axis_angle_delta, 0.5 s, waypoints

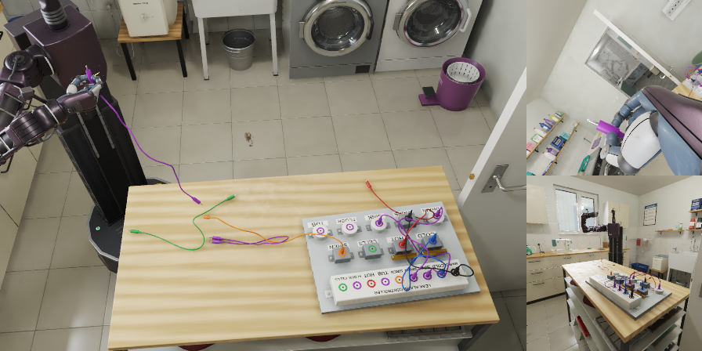R 445 -85 621, -59 80 9, 81 59 -2, 1, tips 14 29 90, 16 47 91, 6 38 52, -9 36 47, -18 35 42. Base. Camera 1456 -396 1427, -46 40 -79, 68 73 -3

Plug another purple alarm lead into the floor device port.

position: 0.0 0.1 0.8; rotation: 0.31 -0.95 0.00 1.5; gripper: 0.0; thumb: 0.2 1.6 -0.9; index: 0.3 -1.5 -1.0; middle: 0.0 0.0 0.0; ring: 0.0 0.0 0.0; little: 0.1 -0.1 0.1
base: 0.0 0.0 0.0
